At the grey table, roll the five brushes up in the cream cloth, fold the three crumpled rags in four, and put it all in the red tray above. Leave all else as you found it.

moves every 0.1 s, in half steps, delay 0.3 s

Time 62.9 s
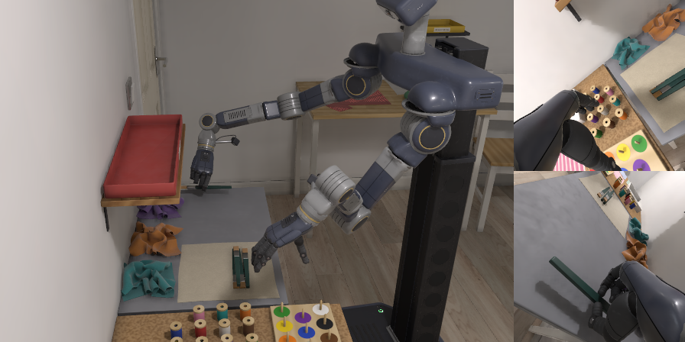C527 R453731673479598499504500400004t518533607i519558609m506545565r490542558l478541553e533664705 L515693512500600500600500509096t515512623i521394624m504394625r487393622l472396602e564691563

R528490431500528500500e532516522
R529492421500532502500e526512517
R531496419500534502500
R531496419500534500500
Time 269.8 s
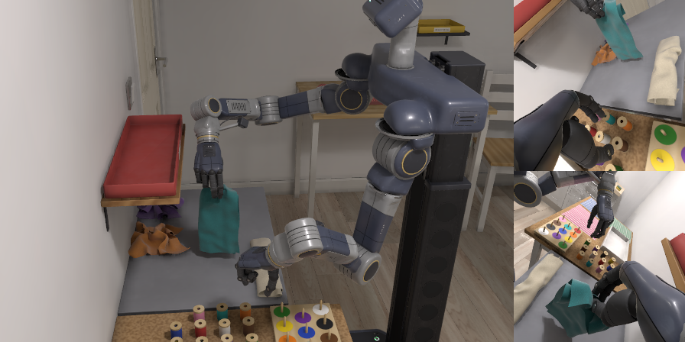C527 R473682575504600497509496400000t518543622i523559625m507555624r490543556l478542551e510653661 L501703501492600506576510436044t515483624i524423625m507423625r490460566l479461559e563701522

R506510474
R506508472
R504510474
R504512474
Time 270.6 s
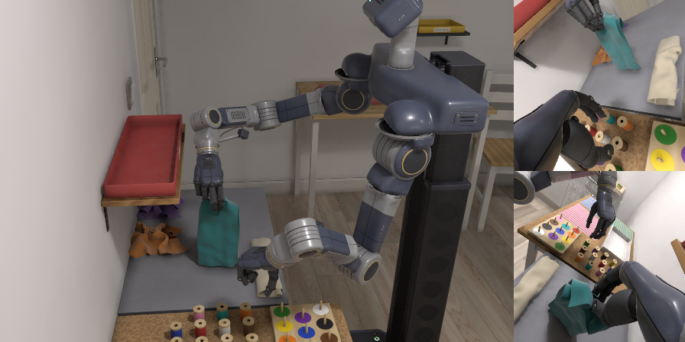C527 R474687565504600497509496400000t518543622i523559625m507555624r490543556l478542551e508655654 L501703501492600506576510436044t515483624i524423625m507423625r490460566l479461559e563701522

R504520470
R506522468
R506524468
R506522470
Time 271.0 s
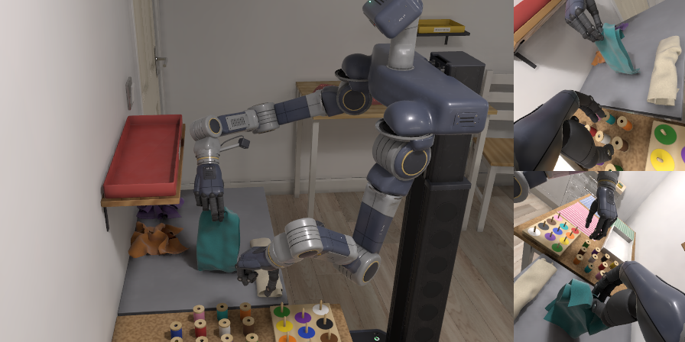C527 R474691559504600497509497400000t518543622i523559625m507555624r490543556l478542551e507655651 L501703501492600506576510436044t515483624i524423625m507423625r490460566l479461559e563701522

R504522472
R504522474
R504522476
R506522476
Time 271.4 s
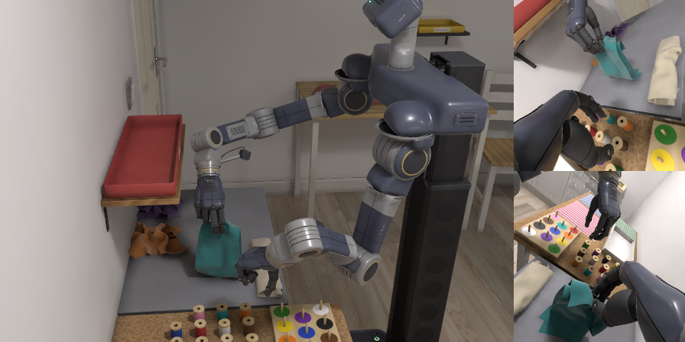C527 R475696552504600497509497400000t518543622i523559625m507555624r490543556l478542551e506657645 L501703501492600506576510436044t515483624i524423625m507423625r490460566l479461559e563701522

R504522478
R504522478
R504522480e498500480
R504522480
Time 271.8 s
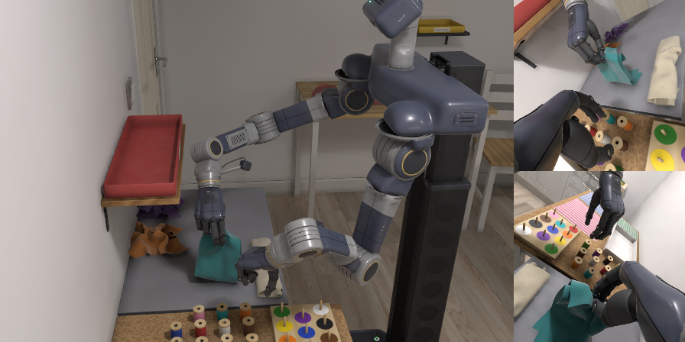C527 R475702545504600497509496400000t518543622i523559625m507555624r490543556l478542551e506660639 L501703501492600506576510436044t515483624i524423625m507423625r490460566l479461559e563701522

R504520482
R504520484
R504518488
R504518490
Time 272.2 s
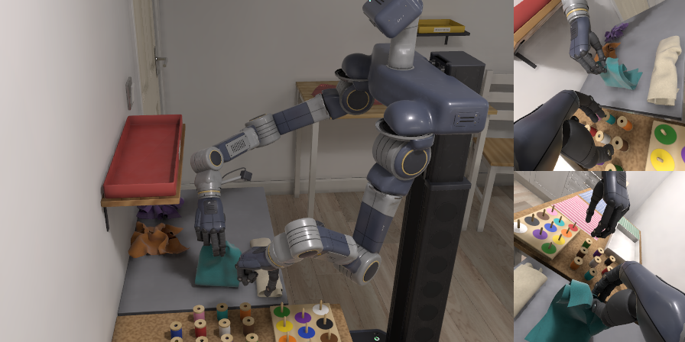C527 R476708540504600497509497400000t518543622i523559625m507555624r490543556l478542551e506660635 L501703501492600506576510436044t515483624i524423625m507423625r490460566l479461559e563701522

R502516490
hold
hold
hold
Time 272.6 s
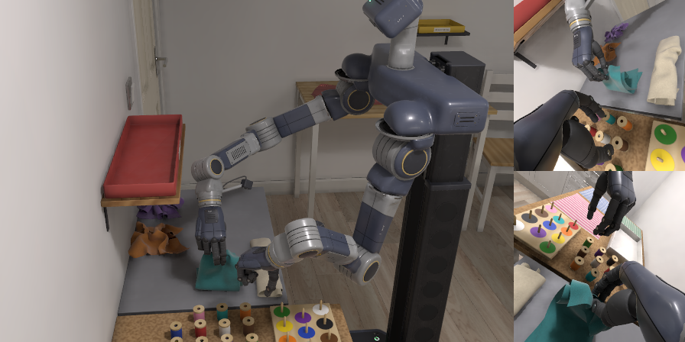C527 R476711538504600497509497400000t518543622i523559625m507555624r490543556l478542551e507662633 L501703501492600506576510436044t515483624i524423625m507423625r490460566l479461559e563701522

hold
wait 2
R500506508514500502500
R496514514526500506500
R494514514528500508500
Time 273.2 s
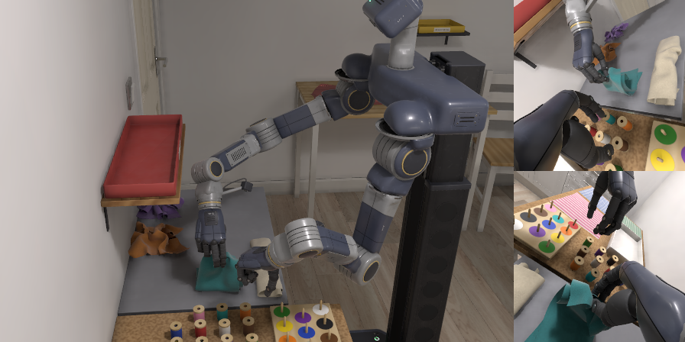C527 R476712537504600497509496400000t518543622i523559625m507555624r490543556l478542551e507662632 L501703501492600506576510436044t515483624i524423625m507423625r490460566l479461559e563701522

R494514514528500506500
R494514516524500506500
R494516518518498504500
R496516518514498502500
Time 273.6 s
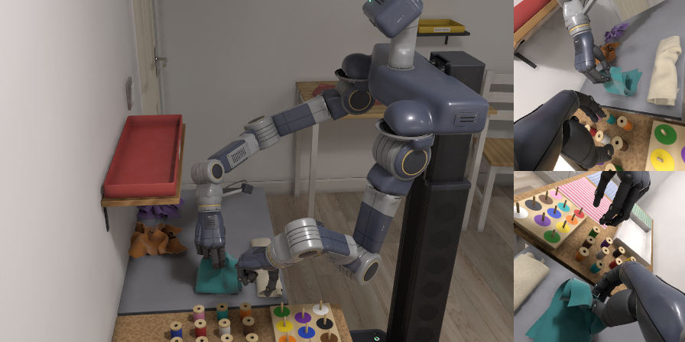C527 R475715541500599514509514401000t517543622i523558625m507555624r490543556l478542551e505657626 L501703501492600506576510436044t515483624i524423625m507423625r490460566l479461559e563701522

R496514516512500504500
R498514516510500504500e496490492
R498516516510500502500
R496516516510500502500
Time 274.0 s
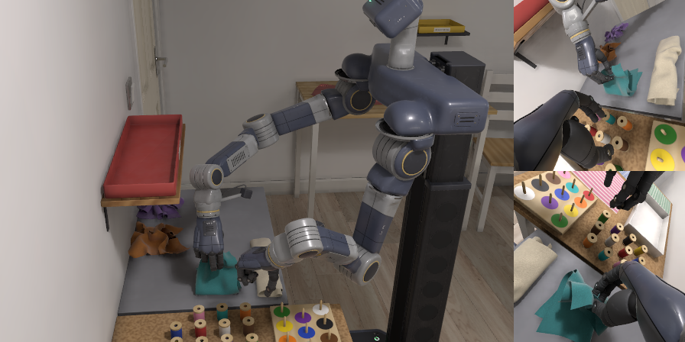C527 R473718544497596526509527404000t517543622i523558625m507555624r490543556l478542551e504655624 L501703501492600506576510436044t515483624i524423625m507423625r490460566l479461559e563701522

R498516516508500502500
R500514516506500502500
R498512516
R498512514502500500500
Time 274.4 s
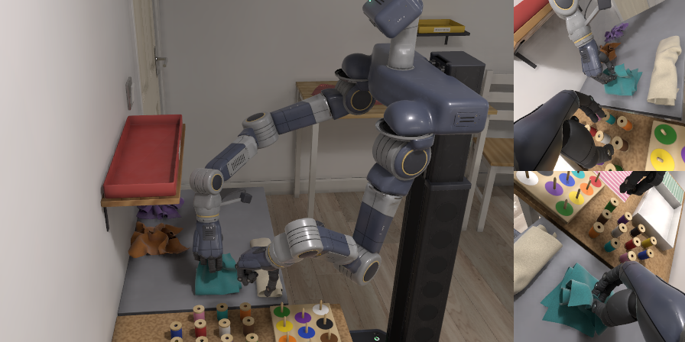C527 R472722548495594535509535407000t517543622i523558625m507555624r490543556l478542551e504654622 L501703501492600506576510436044t515483624i524423625m507423625r490460566l479461559e563701522

R498512514
R500512512
R500510510496500500500
R502510506494500500500
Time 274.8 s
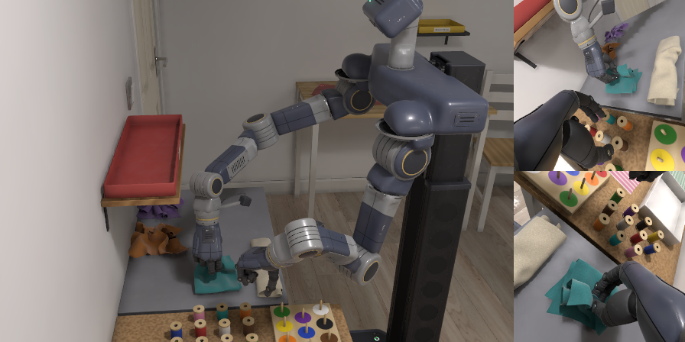C527 R471725550495593537508537408000t517543622i523558625m507555624r490543556l478542551e504655623 L501703501492600506576510436044t515483624i524423625m507423625r490460566l479461559e563701522

R502510504492500502500
R502510500490500502500
R502508500490500500500
R502508498490498500500
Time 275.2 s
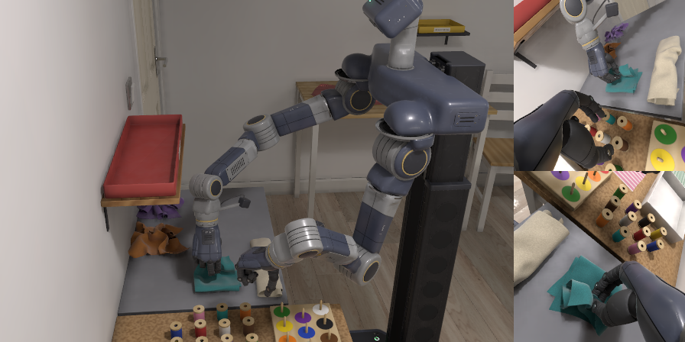C527 R471728552495594535509535407000t517543622i523558625m507555624r490543556l478542551e505658626 L501703501492600506576510436044t515483624i524423625m507423625r490460566l479461559e563701522

R502508498490498500500
R502504500
hold
hold
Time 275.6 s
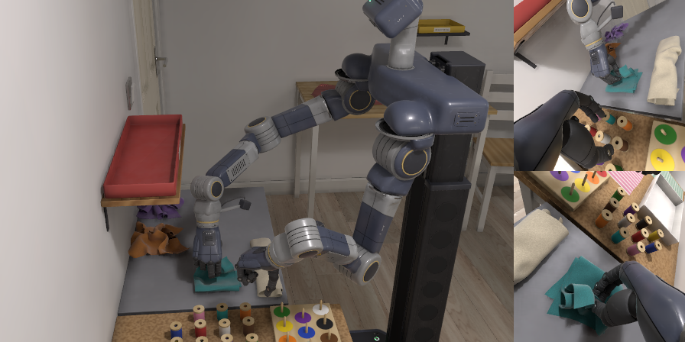C527 R471731551494596527509528404000t517543622i523558625m507555624r490543556l478542551e506661628 L501703501492600506576510436044t515483624i524423625m507423625r490460566l479461559e563701522

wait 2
R502490498494500500500
R502480496490500498500
R502476494488502498500
R502476494490502498500
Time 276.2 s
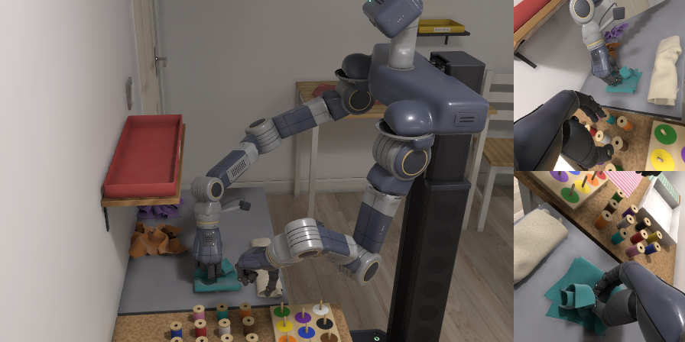C527 R471731551494596526509526404000t517543622i523558625m507555624r490543556l478542551e506661629 L501703501492600506576510436044t515483624i524423625m507423625r490460566l479461559e563701522

R504478492490500498500
R502480492492500498500
R502482488494500498500
R502484484
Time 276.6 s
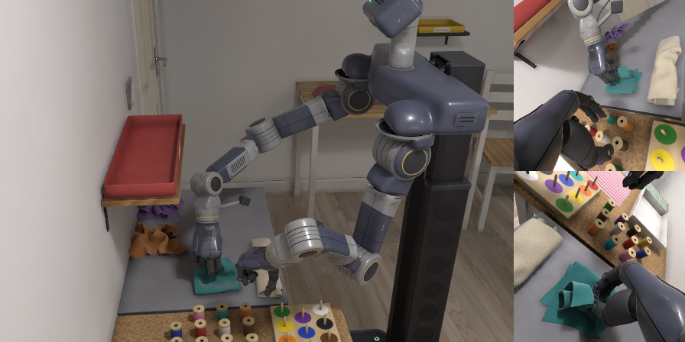C527 R471727549496598518509519402000t517543622i523558625m507555624r490543556l478542551e507662631 L501703501492600506576510436044t515483624i524423625m507423625r490460566l479461559e563701522

R504490482e494488484
R504492482
R502492482498500500500
R502496486496500500500
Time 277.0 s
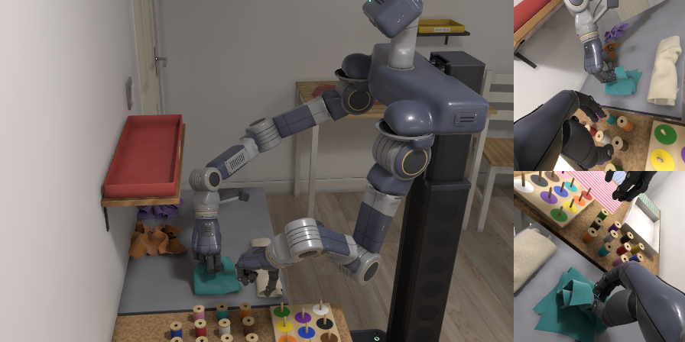C527 R471723546497599514509514401000t517543622i523558625m507555624r490543556l478542551e506661631 L501703501492600506576510436044t515483624i524423625m507423625r490460566l479461559e563701522

R502502490494500500500
R502506496492500500500
R502510500490500500500
R500512502488500500500
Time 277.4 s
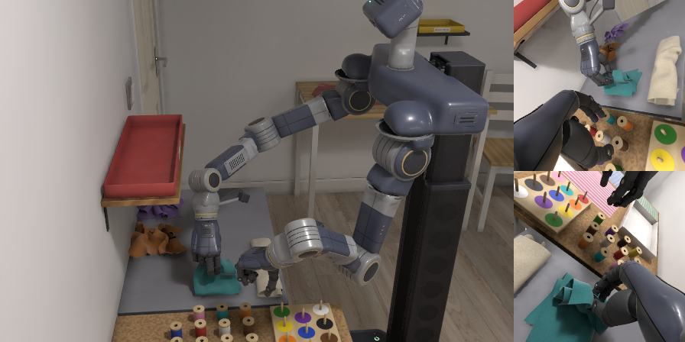C527 R471722542497599513509513401000t517543622i523558625m507555624r490543556l478542551e506660628 L501703501492600506576510436044t515483624i524423625m507423625r490460566l479461559e563701522

R502514502488500500500
R502512504490500500500
R502512504492500500500
R500512504494500500500
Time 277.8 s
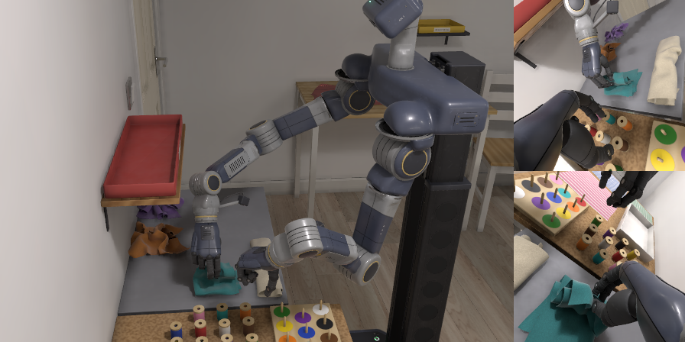C527 R471724541498600506509506401000t517543622i523558625m507555624r490543556l478542551e507663629 L501703501492600506576510436044t515483624i524423625m507423625r490460566l479461559e563701522

R500512506496500500500
R502510508496500500500
R502508508
R502510508498500502500
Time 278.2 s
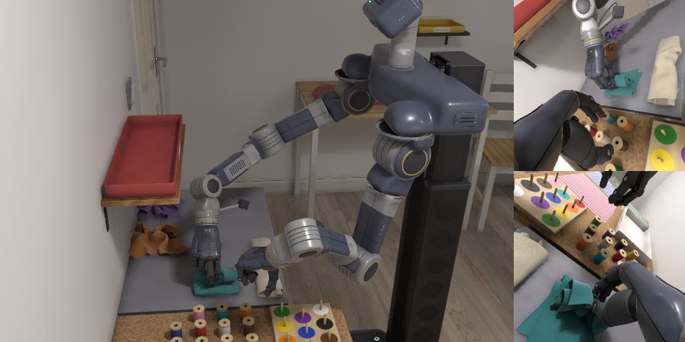C527 R471728541498600499509499400000t517543622i523558625m507555624r490543556l478542551e509667631 L501703501492600506576510436044t515483624i524423625m507423625r490460566l479461559e563701522

R502510506498500502500
R502510506498500502500
hold
hold
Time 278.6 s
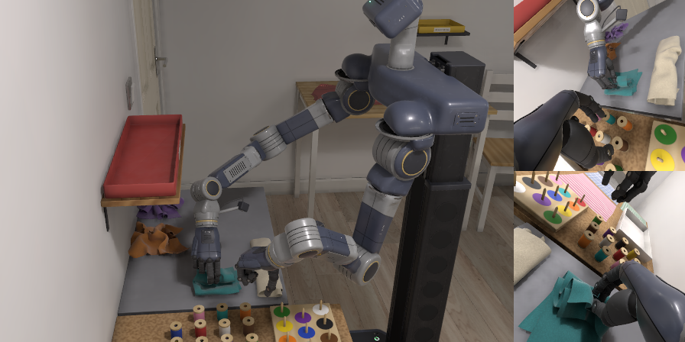C527 R471730543498600497509498400000t517543622i523558625m507555624r490543556l478542551e510669633 L501703501492600506576510436044t515483624i524423625m507423625r490460566l479461559e563701522

hold
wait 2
R502498506
R502498510
R502500514
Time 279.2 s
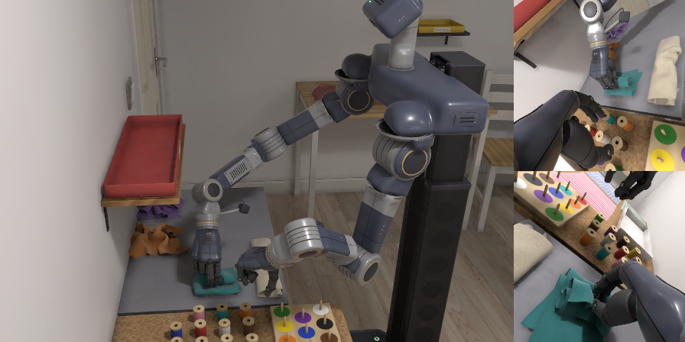C527 R471731543497600497509497400000t517543622i523558625m507555624r490543556l478542551e511670633 L501703501492600506576510436044t515483624i524423625m507423625r490460566l479461559e563701522

R502500514
R502498512
R502500510
R502504506
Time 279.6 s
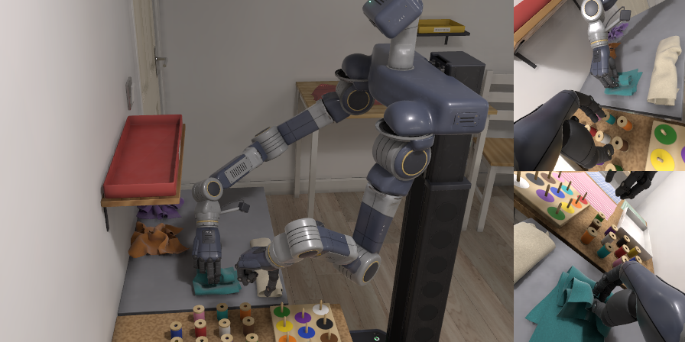C527 R471731545497600497509497400000t517543622i523558625m507555624r490543556l478542551e512670635 L501703501492600506576510436044t515483624i524423625m507423625r490460566l479461559e563701522

R502506504
R502506502502500500500
R502506500
R502508500502500500500
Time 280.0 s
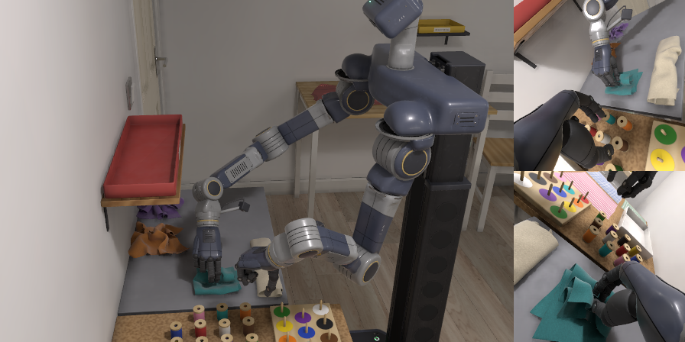C527 R471732547497600497509497400000t517543622i523558625m507555624r490543556l478542551e512671636 L501703501492600506576510436044t515483624i524423625m507423625r490460566l479461559e563701522

R502508500502500500500e496492494
Re496492496
hold
R502502502
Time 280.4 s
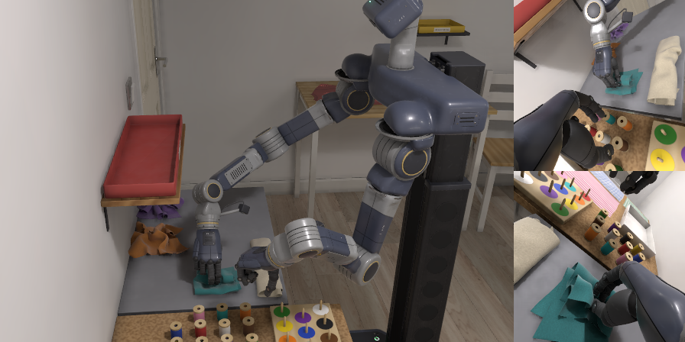C527 R471734547497600498509498400000t517543622i523558625m507555624r490543556l478542551e512670635 L501703501492600506576510436044t515483624i524423625m507423625r490460566l479461559e563701522

hold
Rt500514495m499493497
R502502504t500513495i499491497
R502502506t500512495m499494497
R502502506t499507497i499493498m499496498r500499502l500499501
R502502506t498498500i500498499m500501499r500497504l501499503
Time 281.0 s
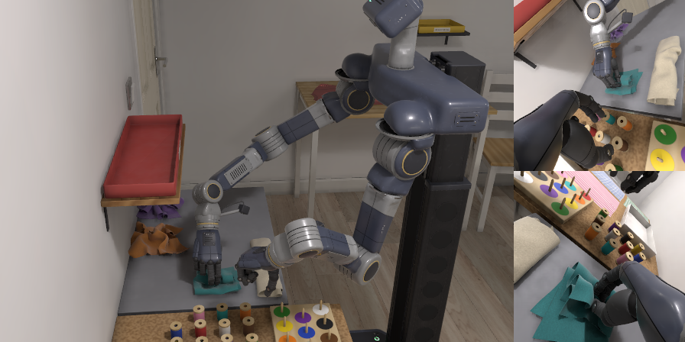C527 R471734547497600498509499400000t517543622i523558625m507555624r490543556l478542551e511670635 L501703501492600506576510436044t515483624i524423625m507423625r490460566l479461559e563701522

R502502508t498491502i500501500m500504501r500498508l501498507
R502502508t498489502i501504500m500507501r500499505l500499504
R502500506t498489502i500505500m500507501
R502500506t499490501i500505500m500507501r500500502l500500502
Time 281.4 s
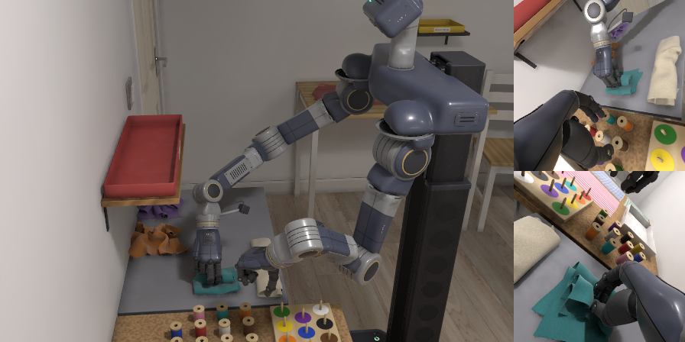C527 R471734547497600498509499400001t517541622i523558625m506556624r490541559l478540553e512670635 L501703501492600506576510436044t515483624i524423625m507423625r490460566l479461559e563701522

R502500506t499491501m500505501l501499503
R500500506t499491500i500503500r500500502
R500500506t500493500m500503500r500500502
Rt500493500i500503500m500504500
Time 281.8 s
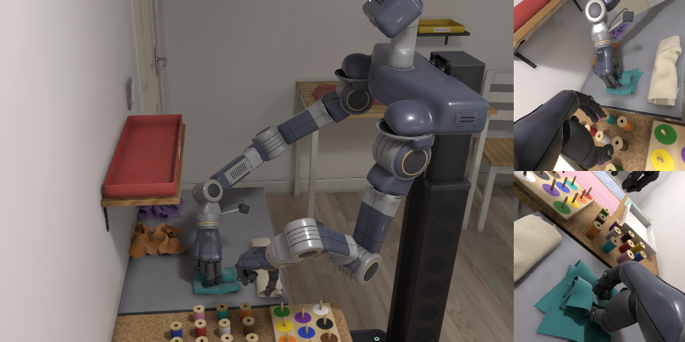C527 R471734548497600498509499400019t515530624i523564625m506564625r490541564l478539558e512671636 L501703501492600506576510436044t515483624i524423625m507423625r490460566l479461559e563701522

R502500504m500504500
R502500506t501494500i500504500m500505500
R502500506m500502500
R502500506t501494500i500504500m500502500
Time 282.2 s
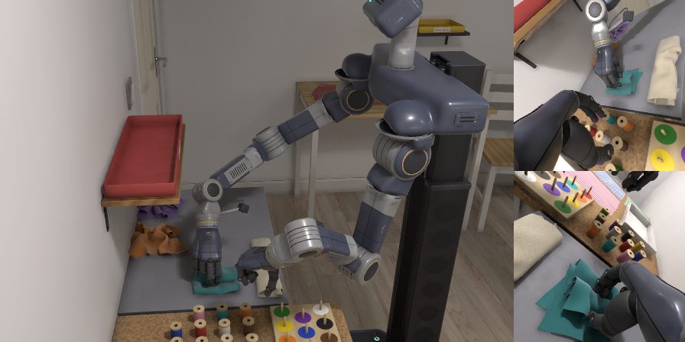C527 R471734549497600499509499400030t514523624i524567625m506568625r490540566l479538560e512671637 L501703501492600506576510436044t515483624i524423625m507423625r490460566l479461559e563701522

R502500506
R500500506t500495500i500504500m500503500
R500498506
R500498506t500495500i500504500m500504500
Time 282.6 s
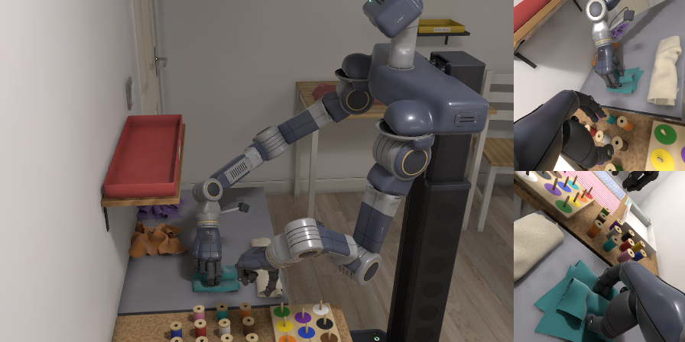C527 R471734550497600499509499400039t515518624i524571625m506572625r490540566l479538560e512671638 L501703501492600506576510436044t515483624i524423625m507423625r490460566l479461559e563701522

R502500506
R502500506t501495500i500504500m500504500
Rt501496501
R502500504t501495501i500504500m500504500
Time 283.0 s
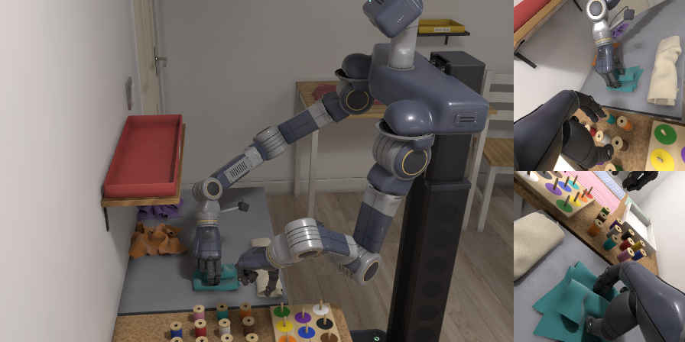C527 R471734551497600499509499400045t515515624i524575625m506575625r490540566l479538560e512671638 L501703501492600506576510436044t515483624i524423625m507423625r490460566l479461559e563701522

R502500506
R502500506t500497500
Rt500499500
hold
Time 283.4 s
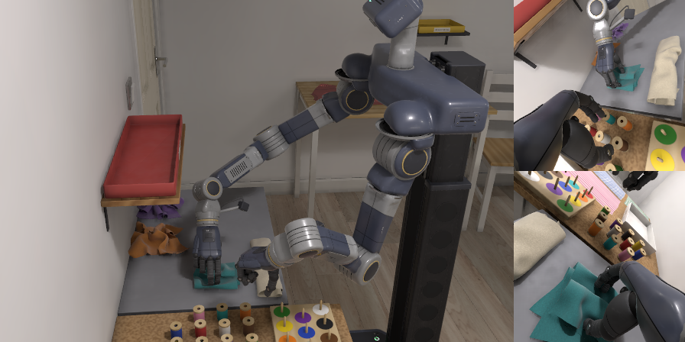C527 R471734552497600499509499400053t515511625i524579625m506579625r490540566l479538560e513671639 L501703501492600506576510436044t515483624i524423625m507423625r490460566l479461559e563701522

Rt500503500i500498500m500498500r500500499
Rt500508499i500496500m500496499r500500498l500501498
Rt500512499i500495500m500495499r500500497l501500497
R502500502500500500500t500510499i500496500r500500497l501500497
R502502500502500500500t500505500i500497500m500497500r500500497l501501497
Ri500497500m500497500r500500497l500500497
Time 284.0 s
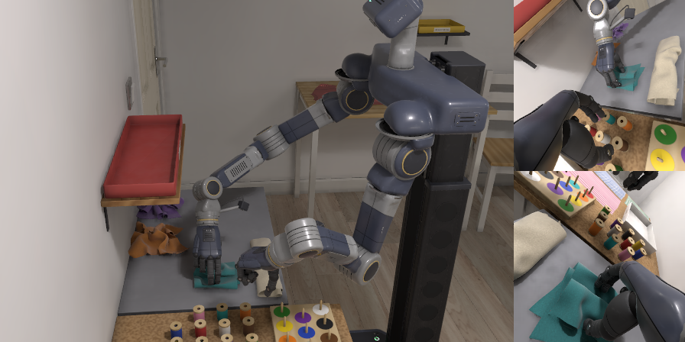C527 R471734552497600499509499400051t515512624i524579625m506578625r490540565l479539559e513671639 L501703501492600506576510436044t515483624i524423625m507423625r490460566l479461559e563701522

R502502500502500498500t500500501i500498500l500501498
R500504500502500498500r500501499l500501500
R500504500502500498500i500498500m500499501r500501501
R502504502t500501500l500500502
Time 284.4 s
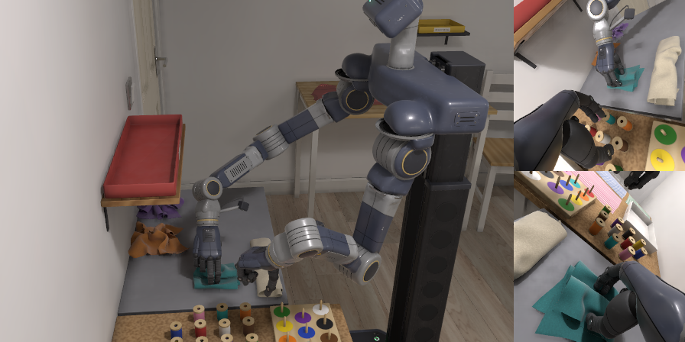C527 R471734552497600500509500400039t515520624i524574625m506573624r490540561l479539555e512671639 L501703501492600506576510436044t515483624i524423625m507423625r490460566l479461559e563701522

Rr500500502
Ri500498500m500499500l500499502
Rr500499502
hold
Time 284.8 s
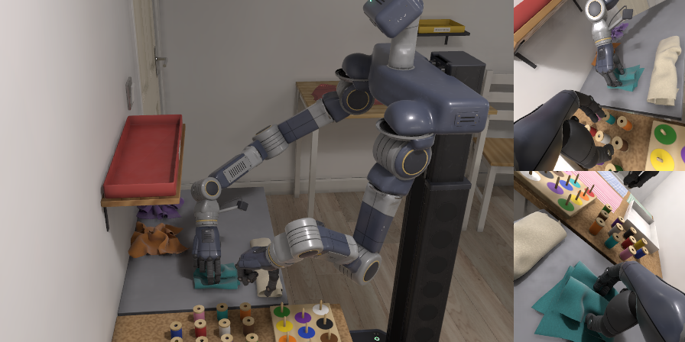C527 R471734552498600501509501400038t515519625i524573625m506572625r490541562l479540556e512670638 L501703501492600506576510436044t515483624i524423625m507423625r490460566l479461559e563701522

R502504504t500499500i500501500m500503500l500500501
Rt500498500i500503500m500504500r500500502l500500502
R502504506t500491500i500511500m500512500
R502504508t500496500i500504500m500505500r500500502
Rt500488500i500511500m500511500l501500501
R502504506t500493500i500506500m500505500
R502504506t500486500i500512500m500511500
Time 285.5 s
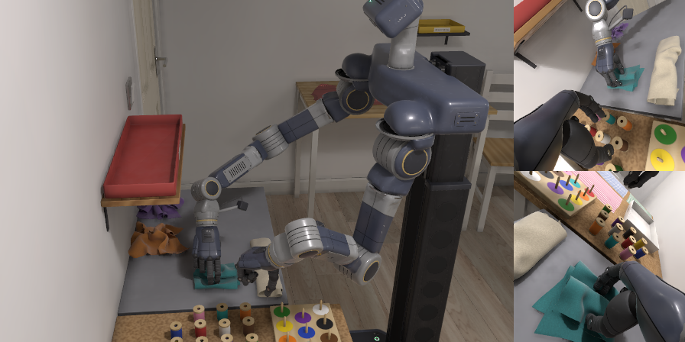C527 R471734553498600501509501400043t515518624i524576625m506576625r490540565l478539559e512670638 L501703501492600506576510436044t515483624i524423625m507423625r490460566l479461559e563701522

R502504506t500491500i500506500m500506501
R502504506t500487499i500509499m500510500
R500504506t500488499i500506500m500509500
R500504506t501489499i500502500m500509500
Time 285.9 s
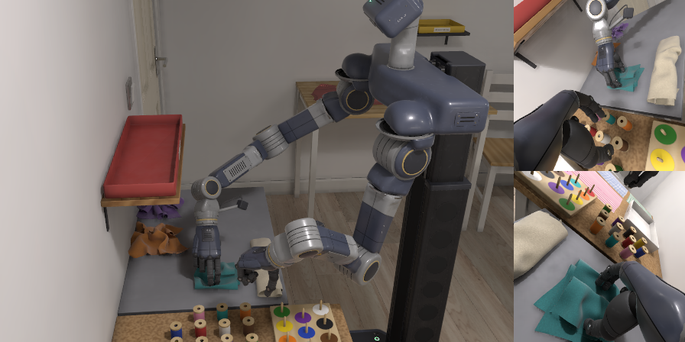C527 R471734554498600501509501400060t515511624i524586625m506585625r490540566l479539560e512671639 L501703501492600506576510436044t515483624i524423625m507423625r490460566l479461559e563701522

R502504506t501492499m500508500
R502502506
R502502506t500497499i500501500m500507500
Rt500501500
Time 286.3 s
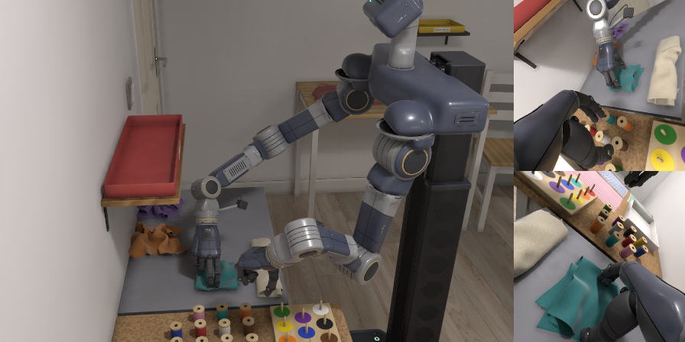C527 R470735554498600501509501400081t515498624i524595625m506593625r490540566l479539560e512671639 L501703501492600506576510436044t515483624i524423625m507423625r490460566l479461559e563701522

R502502504t500505501
Rt500506502i500500501m500502501
Rt500504501m500500501
Rm500499501
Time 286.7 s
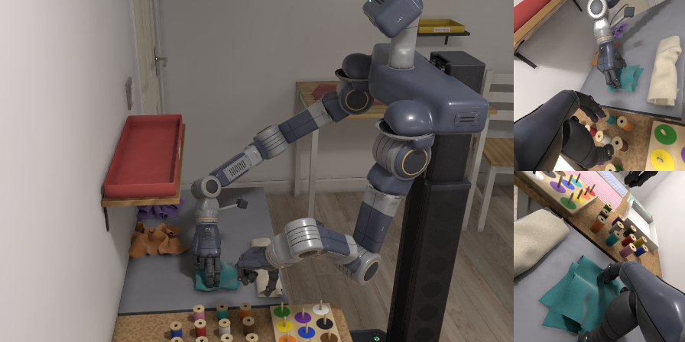C527 R470735555498600501509501400088t515494623i524595625m506599625r490540566l479539560e513671640 L501703501492600506576510436044t515483624i524423625m507423625r490460566l479461559e563701522

Rt500505500i500497500m500498500r500500499
R502502502t500513501i500494500m500493500r500500497l500500498
R502496502t500520500i500490500m500489500
R502488502t500514500r500500497l501500497
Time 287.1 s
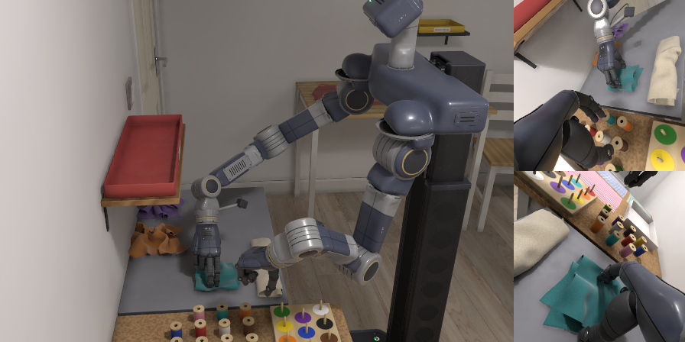C527 R470735556498600501509501400083t515499624i524595626m506599625r490540566l479539560e513671640 L501703501492600506576510436044t515483624i524423625m507423625r490460566l479461559e563701522

R502482502i500493500m500493500r500500497
R502480502t500503499i500494499m500494500r500500497l501500497
R502478506500502502500t500484499i500508499m500505500r500501503l500500503
R502476514498506502500t500489500i500504500m500501500r500500505
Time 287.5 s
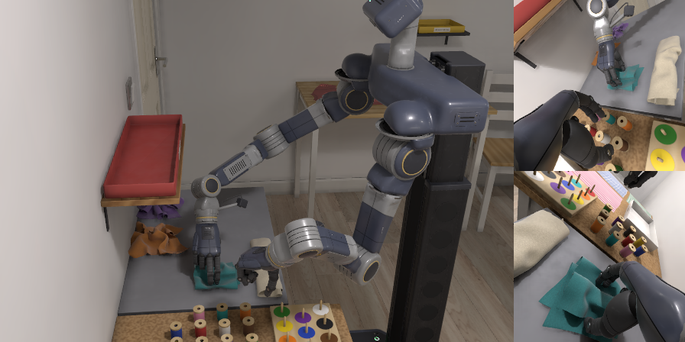C527 R470734556498600501509501400056t515516625i523586626m506589625r490540563l479539557e513671641 L501703501493600506576510436044t515483624i524423625m507423625r490460566l479461559e563701522

R500474528496512502500t500487500i500507500m500505500r499501504e506496540
R500472540494516504500t500498500i500499500m500499500r500500502l500500501
R500468550492518506500
R500466554492522506500t500505500i500496500m500496500
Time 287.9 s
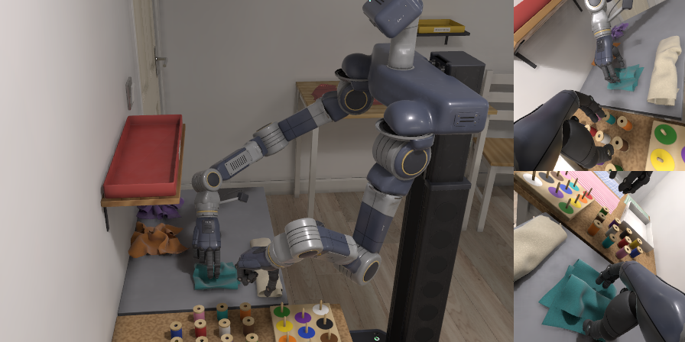C527 R470729557497600501507501400066t515508624i524588625m506589625r491540565l479539558e513670644 L501703501492600506576510436044t515483624i524423625m507423625r490460566l479461559e563701522

R500468556492524506500i500498500m500498500r500500499
R500472558490524504500t500510500i500495500m500495500r499500497l500500498
R498478558490526502500t500501500i500499500m500499500r499500500l500500501e544512552
R496482560492528502500t500506500i500495500m500496500r500500499l500500499e546510548
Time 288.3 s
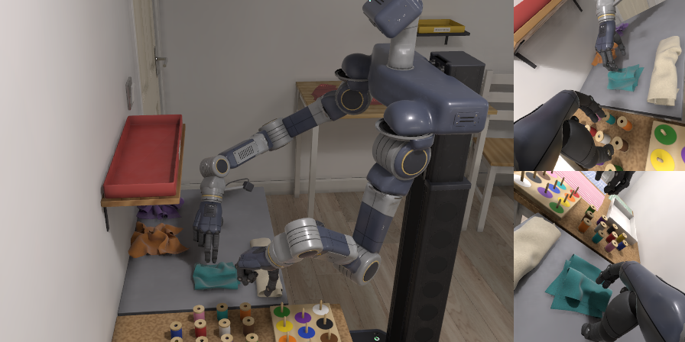C527 R469721568493600495491495401064t515507624i524586625m506587625r491540566l479539559e520672660 L501703501492600506576510436044t515483624i524423625m507423625r490460566l479461559e563701522

R498488560492530502500t500501500m500497500r500500501l500500501e550516540
R498490560490530500500t500504500i500498500
R498490560490530500500t500511499i500495500m500494499r500500498l500500499
R496490560490530500500t500503500m500495500r500500501l500500501
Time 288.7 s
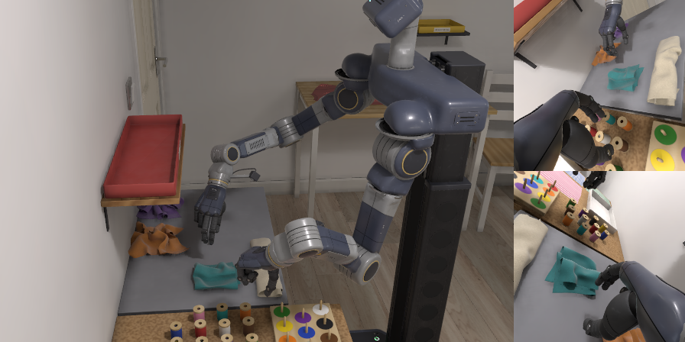C527 R469717580489599491474488404057t515512625i523583625m506584625r490540565l479539559e528675669 L501703501492600506576510436044t515483624i524423625m507423625r490460566l479461559e563701522

R496492558490530500500i500499500m500499500r500500501l500500501
R496492558490532500500t500505500i500496500m500497500r500501500l501500500
R498490558490532500500t500501500i500499500m500499500r500500501l501500500e554516512
R498490554492528500500t500508498i500495499m500495499r500500499l500500499
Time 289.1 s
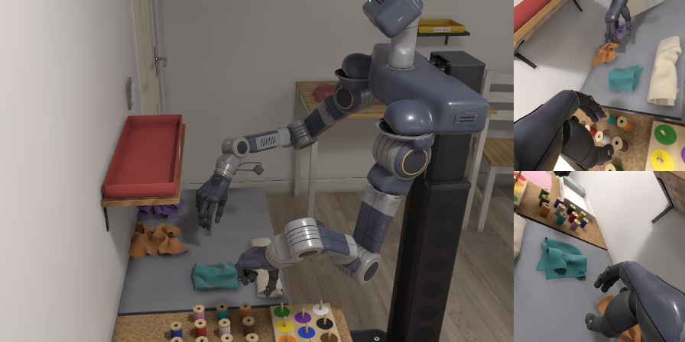C527 R467715594486598485450480416043t515520624i523577625m506577625r490540565l478539559e545681676 L501703501492600506576510436044t515483624i524423625m507423625r490460566l479461559e563701522

R500494534496516500500t500497500i500499500m500498500r500500501l500500501
R500498512498506500500
hold
hold
